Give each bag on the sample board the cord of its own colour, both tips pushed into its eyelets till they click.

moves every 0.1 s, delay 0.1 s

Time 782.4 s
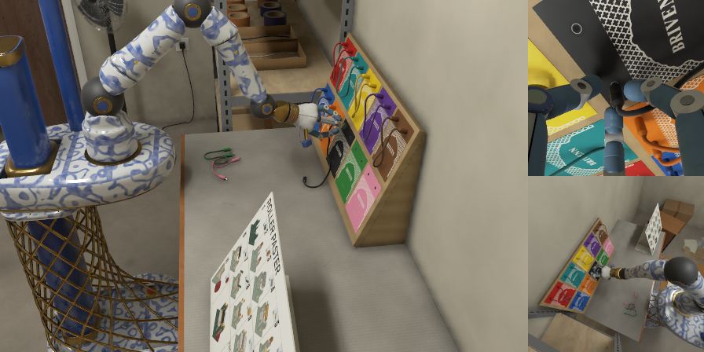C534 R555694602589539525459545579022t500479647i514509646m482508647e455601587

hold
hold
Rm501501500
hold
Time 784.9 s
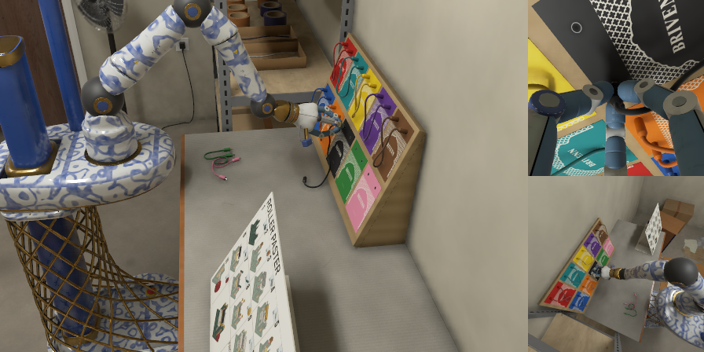C534 R555694602589539524459545579007t500489646i510505646m490505646e455601588

R505502501t500511494i485492491m515492491
R506503501t500513493i484491490m517491490
R506503501m518490489
R506502501
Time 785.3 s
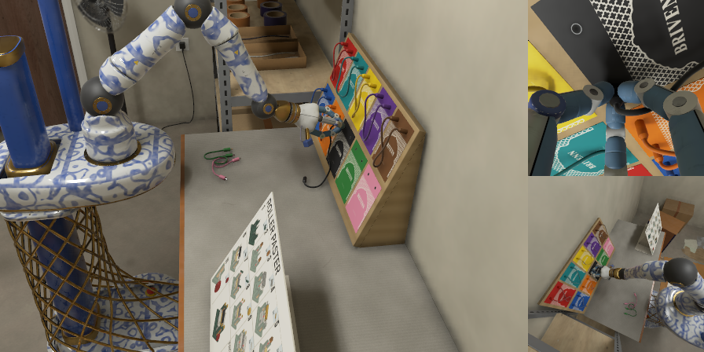C534 R556694603589539524459545579006t500489646i509505645m490506646e455602588

R506502501
hold
hold
R499500500
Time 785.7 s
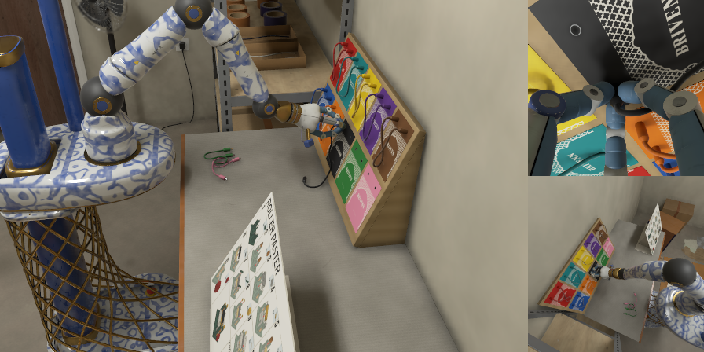C534 R556694603589539524459545579006t500489646i509505645m490506646e456602588

R495498500
R495498500t500511494i486492491m515492491
Rt500510495i487493492m513493492
Rt500511494i485492491m515492491
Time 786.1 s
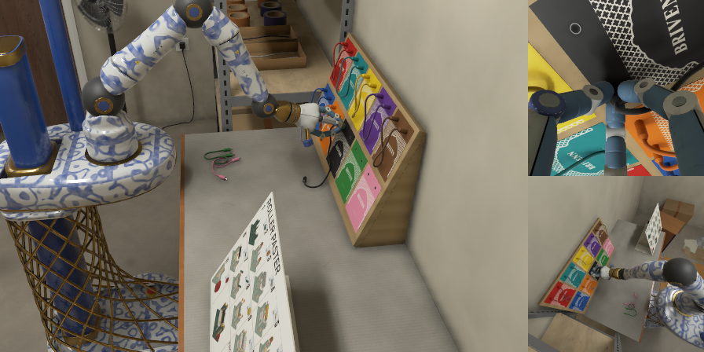C534 R556694603589539524459545579007t500489646i510505646m490505646e455602588

Rt500513494i484491490m517491490
Rt500513493i483491489m518490489
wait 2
R498499500t500508495i488494493m512494492
R499500500t500499498i499500498m502499497
Rt500493500i506504500m495504500
R498499499t500493501i507505501m494504501
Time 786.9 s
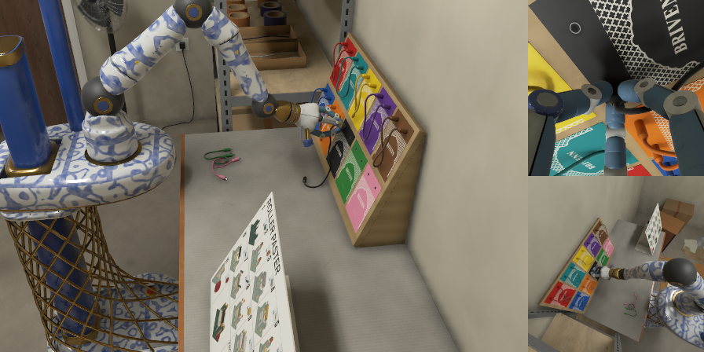C534 R556694603589539524459545579009t500487646i511505646m489506646e455602588

R496498499t500494501i507505501m494504501
R493497498i503502501m497502501
R486493496499499500500t500499500m499501500
R478488492497497501500
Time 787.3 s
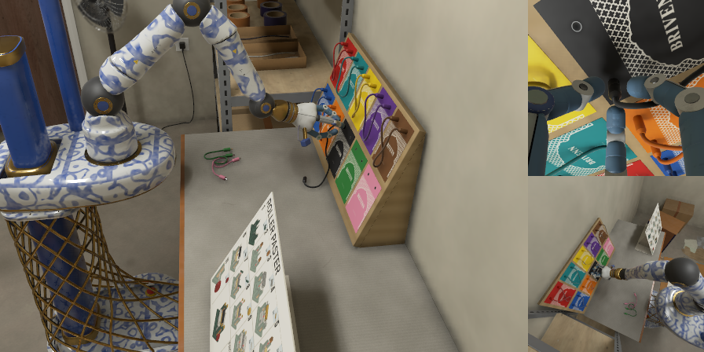C534 R553693602589539524459545579023t500480646i517510647m483510647e454601588

R473486490489490503500t500501500
R474487490480482504500
R479493489477478505500
R483500488477476505500
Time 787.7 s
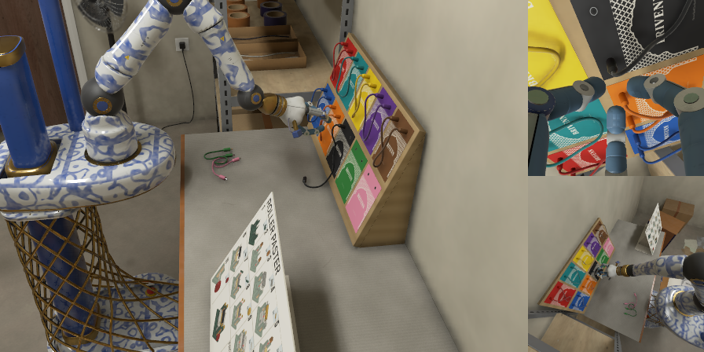C534 R542688598582548531444558558022t500481646i517510647m483510647e446591584

R488508486478475503500
R491514484480474503500
R493518484481473502500
R494520483482472501500
